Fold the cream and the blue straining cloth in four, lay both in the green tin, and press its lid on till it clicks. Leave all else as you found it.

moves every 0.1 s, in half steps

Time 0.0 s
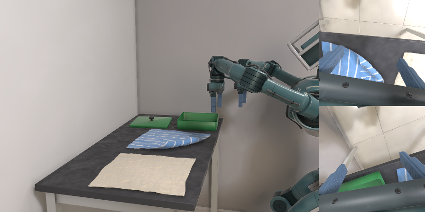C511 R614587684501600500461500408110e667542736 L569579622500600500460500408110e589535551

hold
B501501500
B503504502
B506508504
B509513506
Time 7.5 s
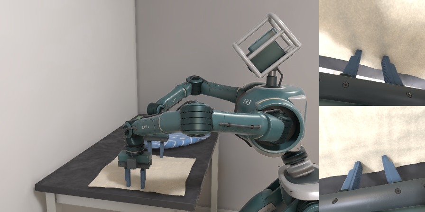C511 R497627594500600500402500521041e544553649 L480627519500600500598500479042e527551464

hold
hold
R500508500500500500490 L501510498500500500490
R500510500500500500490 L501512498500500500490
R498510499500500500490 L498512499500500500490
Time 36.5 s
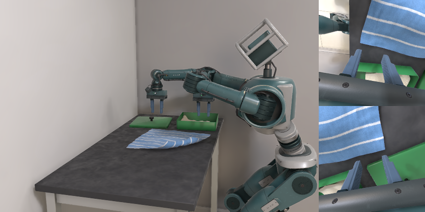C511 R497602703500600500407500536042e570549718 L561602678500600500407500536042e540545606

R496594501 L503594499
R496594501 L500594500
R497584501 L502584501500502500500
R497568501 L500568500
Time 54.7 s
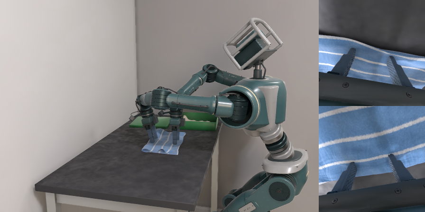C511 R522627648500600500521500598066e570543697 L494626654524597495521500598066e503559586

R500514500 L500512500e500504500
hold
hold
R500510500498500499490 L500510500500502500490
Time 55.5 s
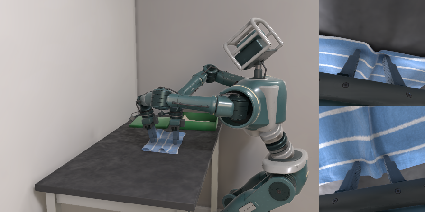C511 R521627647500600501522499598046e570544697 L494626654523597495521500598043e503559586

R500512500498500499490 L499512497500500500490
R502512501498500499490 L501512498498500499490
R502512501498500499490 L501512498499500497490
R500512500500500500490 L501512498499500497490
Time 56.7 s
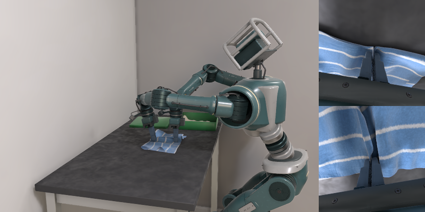C511 R521625648500600500522500598003e570543697 L494624654524597495521500598004e503559586

hold
hold
R500500500
R500498500 L500496500
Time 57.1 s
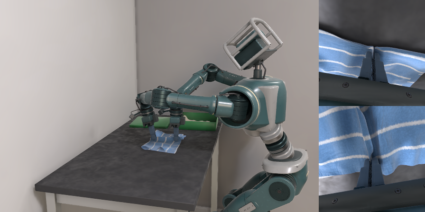C511 R522624648500600500522500598003e571542698 L494623654524597494521500598004e503558586

R500488500 L500488500
R500474500 L500474500
R503450499500498500500 L501452498
R503428499 L502428494500498500500e505462491
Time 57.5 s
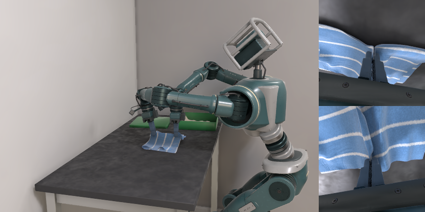C511 R522617647500600500521501598003e572540698 L494616653523597495521500598004e504556585

R506408494500494500500 L503410491500496500500e508452484
R508398490501492498500 L506398483500492500500e508452477
R511394487501488498500 L511394476500488500500e509454469
R515398482500486500500 L513396469500486500500e511454462
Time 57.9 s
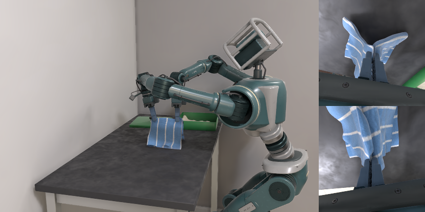C511 R523596645500600500515500599003e576531697 L496595649523597496515500599004e505546581

R521402476500480500500 L520400456501480498500e512458449
R526412469500476500500 L524410443501476498500e514462435
R531424460500470500500 L529424430500470500500
R537434456502464501500 L536434422500464500500
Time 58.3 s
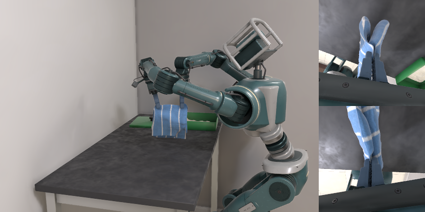C511 R529578638500600499496501600003e580523694 L501577637524597501496500600004e508538567

R538446452503460499500 L541446413498460499500
R538458448501458498500 L545458410499458497500e530496398
R536474445498458499500 L546474406499458497500e535506394
R536484447500458500500 L548484405500458500500
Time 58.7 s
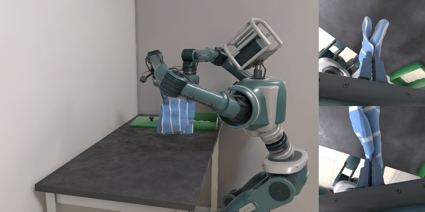C511 R537570627500600500466500594003e580520689 L511569618522597508467500594004e514537546

R533492450500460500500 L546492412498460499500
R525496458500468500500 L539498427499466497500
R517500476500480500500 L524500457499480497500
L510502484
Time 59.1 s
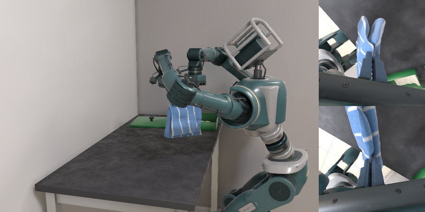C511 R542569620500600500448499586003e580520685 L518568606521597513449500586004e521543531

R500500500
L499502502500500500500
hold
hold
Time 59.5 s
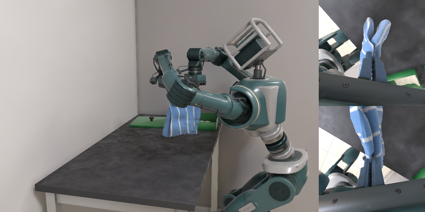C511 R542569620500600500448500586003e579520685 L518569606521597513449500586004e521543530

L500500500
hold
hold
B500500494
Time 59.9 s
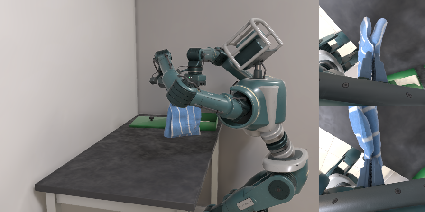C511 R542569620500600500449500586003e579520685 L518569606521597513449500586004e521543530

B501499484
B502499471
B503499459
B503498448
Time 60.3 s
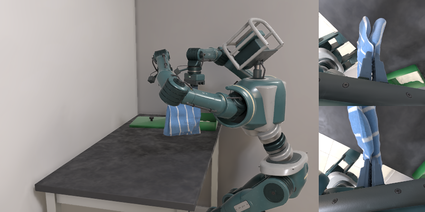C511 R542569628500600500457500590003e584520688 L516569616522597511457500590004e515543539

B504498439
R502500501 B504498431
B505498426
B505497421
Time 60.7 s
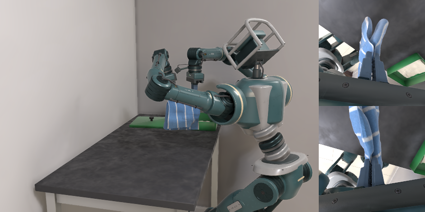C511 R544569646500600500476500597003e597520696 L517569639524597506476500597004e500543562

B505497420
B505497418
B505497421
B505497425
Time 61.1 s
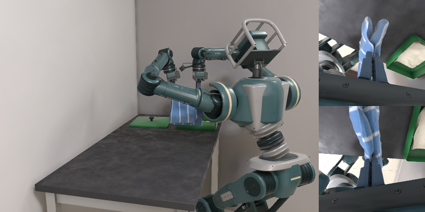C511 R552569665500600500499500600003e615520701 L524569665524597500499500600004e490543594

B505498430
B504498438
B503498446
B502499457
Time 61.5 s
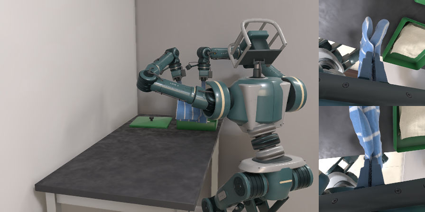C511 R560569678500600500516500599003e630520702 L533569682524597496516500599004e487543620

L500500500500500500495 B502499468
L498500499 B502500481
hold
hold
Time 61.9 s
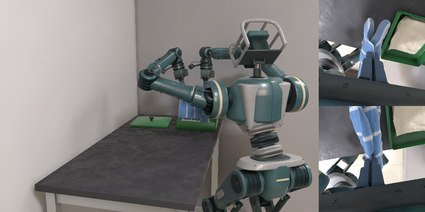C511 R563569681500600500521500598003e635520702 L535569687524597495521500598003e487543630

hold
hold
hold
hold
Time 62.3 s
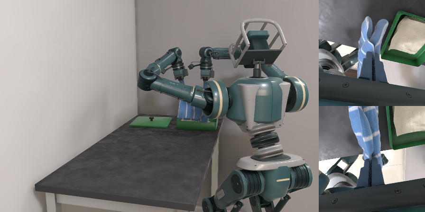C511 R563569681500600500521500598003e634520702 L535569687524597495521500598003e487543629

hold
hold
hold
hold
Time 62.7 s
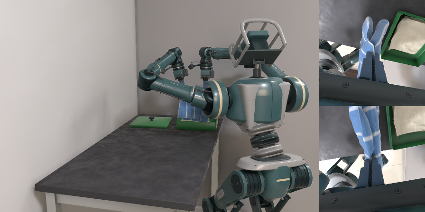C511 R563569681500600500521500598003e634520702 L535569687524597495521500598003e487543629

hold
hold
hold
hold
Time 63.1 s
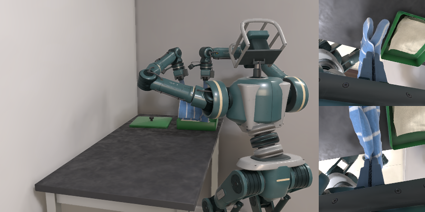C511 R563569681500600500521500598003e634520702 L535569687524597495521500598003e487543629

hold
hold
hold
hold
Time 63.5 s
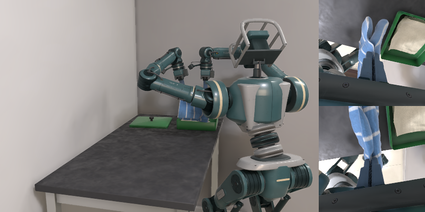C511 R563569681500600500521500598003e634520702 L535569687524597495521500598003e487543629

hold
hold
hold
R499512502 L499512502
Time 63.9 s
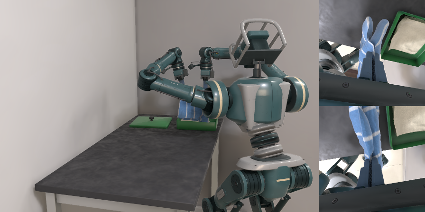C511 R563569681500600500521500598003e634520702 L535569687524597495521500598003e487543629

R498528506 L497528508
R498548518500502500500 L497548520500502500500
R499560534 L499560534
R506560555 L506560555
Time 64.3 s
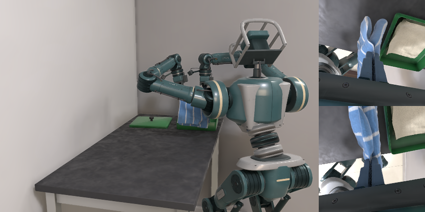C511 R563580686500600500522500598003e634523705 L535579692524597495522500598003e486546631

R513556577 L513554577
R520546594 L520546594e522482576
R523540604500502500500 L523542604e529484585
R522538605 L524540606502500501500e536488589
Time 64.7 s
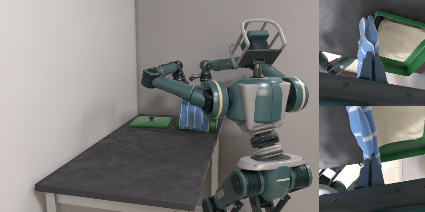C511 R567589705500600500522500597003e640530713 L539589711524597494522500598003e490544646

R523542604 L524542606e541496589
R523546602 L523546604
R524550600 L522550601
R522556599 L523554597
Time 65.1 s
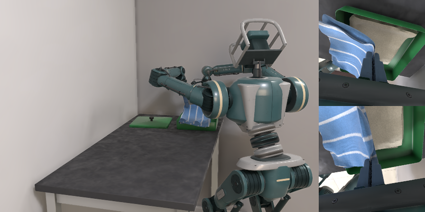C511 R571599726500600500522500597003e645538720 L544599733524597494522500597003e499545665

R522558595 L522558595502500501500
R521560586 L520560588e558528571
R516560574 L517560578e556532562
R511560559 L513560560e548534551
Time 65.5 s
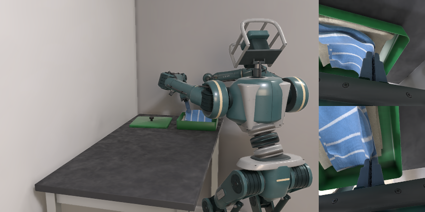C511 R575612744500600500522500597003e647547724 L548611750524597494523500597003e511551680

R510558544 L510558544e536534536
R505550527 L506548530e526528524
R505540517502500501523 L504538518500500500523e518522515
R501524509 L502524511
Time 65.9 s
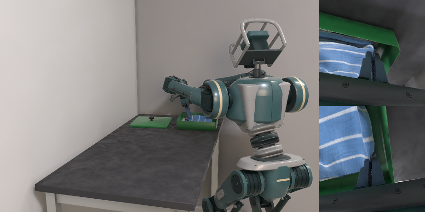C511 R577622749500600500522500598008e646554725 L549621755524597494522500597009e517558686

R502510507 L500512506
hold
hold
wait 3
R499488497 L500488500
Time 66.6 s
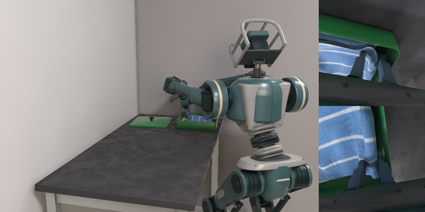C511 R577622750500600501522499598026e647554725 L549622756524597494522500597026e518559687

R499472497 L501472498
R499446496 L499444496
R500426494500502500500 L496426492502500501528
R503420491500508500500 L488420492e493458489
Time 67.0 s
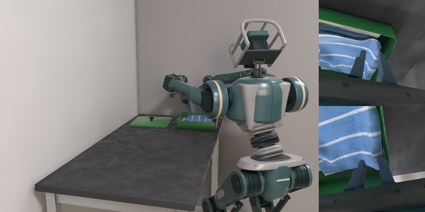C511 R577613749500600501523499597026e647549724 L549612755524597495522500597027e517554685

R510426489500518500500 L476430489499500502500
R521446488498534499500 L458450492501500504500
R527464488498550499500 L441472492502500507500
R532480488498560499500e535470497 L429490492502500507500
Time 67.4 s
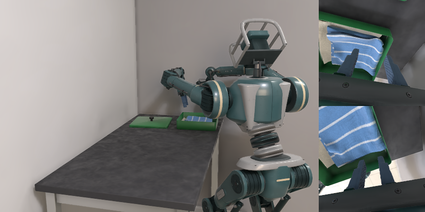C511 R580600746500600500544500590026e652542723 L541601753521598496522499597054e514549682

R536488489500564500500e537468496 L425498490501500509500
R540490489500566500500 L423500490501500509500
R539490486498564499500 L424500492501500509500
R538488488498566499500 L422502492501500509500e484496484
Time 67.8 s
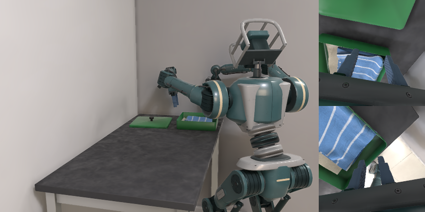C511 R588598744500600500580500561026e660536723 L525600751515599497522500597054e510549678

R538490488500566500500 L423502490501500509500e486494485
R538490488500566500500 L423498490501500509500
R538490488500566500500 L424498492501500509500
R538488488498566499500 L422500492503500510500
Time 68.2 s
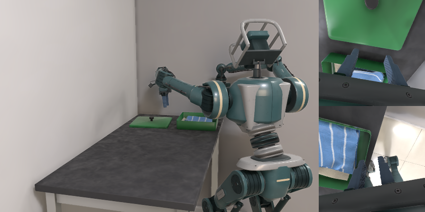C511 R596596741500600501599500517026e668531721 L509600749509600497523500597054e507548675

R538488488498566499500 L424502492504500508500
R538488488500566500500 L422500492502500507500
R538490488500566500500 L422500492501500509500
R536490487498562499500e530472481 L427500491501500509500e498498499
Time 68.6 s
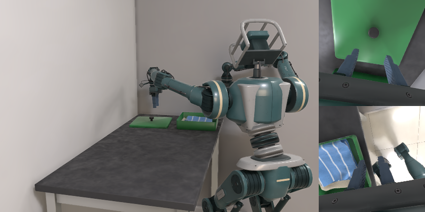C511 R604593739500600500596500470026e675527718 L493600747504600499523500597054e505550674

R531492490498554499500 L437500493501500509500
R519494494500534500500 L462498495
hold
hold
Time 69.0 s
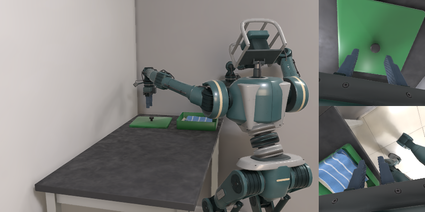C511 R608592737500600500585500447026e679523716 L484600746500600500523500597054e505550674

hold
hold
L501512503
L504526506
L507548509
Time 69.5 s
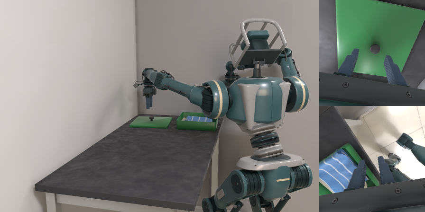C511 R608592737500600500585500447026e679523716 L485603747500600500523500597054e505551675

L509562510
L509570510
L508566507
L505556504
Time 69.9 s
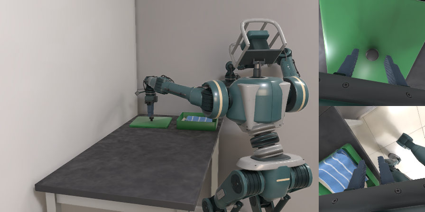C511 R608592737500600500585500447026e679523716 L487616749500600499523501597054e505558676

L502542501
L500528500
L500518500
L500508500
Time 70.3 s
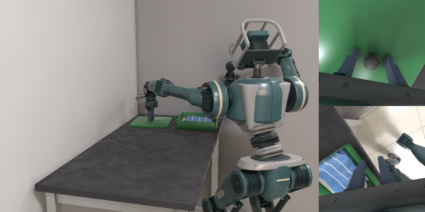C511 R608592737500600500585500447026e679523716 L487623749500600500523500597054e505561676

hold
L500500500
hold
L500500500500500500460
L500500500500500500460
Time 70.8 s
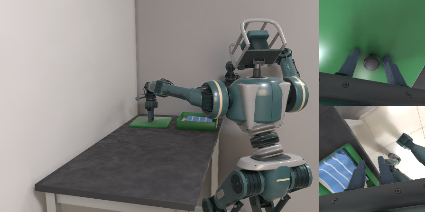C511 R608592737500600500585500447026e679523716 L487623749500600500523500597047e505561676

L500500500500500500460
L500500500500500500460
L500500500500500500467
hold
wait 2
